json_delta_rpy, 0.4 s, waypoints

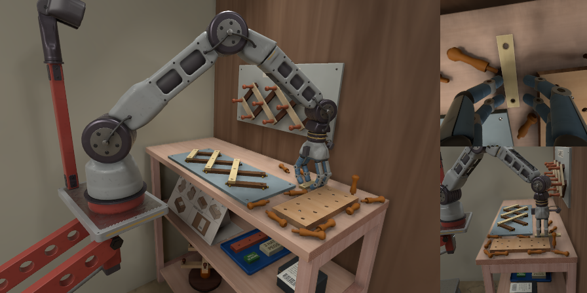R 820 -363 19, 0 0 -100, -25 -97 0, 33, tips 18 -25 146, 18 24 146, -18 24 146, -18 -24 146. Base. Camera 18 -700 371, 69 67 -28, 70 -71 2

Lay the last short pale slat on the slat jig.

{"arm": {"position": {"x": 0.1, "y": -0.4, "z": -2.6}, "rotation": {"roll": 0.5, "pitch": 0.0, "yaw": 0.0}, "index": {"index_x": 0.0, "index_y": 0.1, "index_z": -0.1}, "middle": {"middle_x": 0.0, "middle_y": -0.8, "middle_z": -0.1}, "ring": {"ring_x": 0.0, "ring_y": -0.1, "ring_z": -0.1}}, "base": {"forward": -0.3, "left": 0.0, "turn_left": 0.0}}
